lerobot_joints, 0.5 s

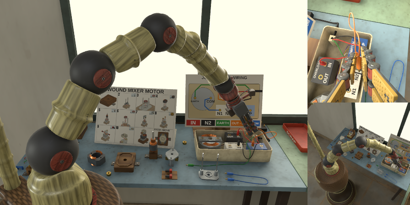R joints 13 37 24 71 -42 24 -119, 818 -260 166, 41 -37 -83, -64 -76 2, 10. Torso joints 261. Base. Camera -227 -553 792, 70 57 -44, 63 -78 -2
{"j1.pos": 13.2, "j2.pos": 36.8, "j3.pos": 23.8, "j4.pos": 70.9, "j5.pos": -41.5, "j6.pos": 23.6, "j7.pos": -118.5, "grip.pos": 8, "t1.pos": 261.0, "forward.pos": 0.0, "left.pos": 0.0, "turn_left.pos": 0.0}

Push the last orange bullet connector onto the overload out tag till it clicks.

{"j1.pos": 0.7, "j2.pos": 33.4, "j3.pos": 48.9, "j4.pos": 52.3, "j5.pos": -91.1, "j6.pos": 34.5, "j7.pos": -61.7, "grip.pos": 0, "t1.pos": 260.5, "forward.pos": -0.1, "left.pos": 0.1, "turn_left.pos": 0.0}
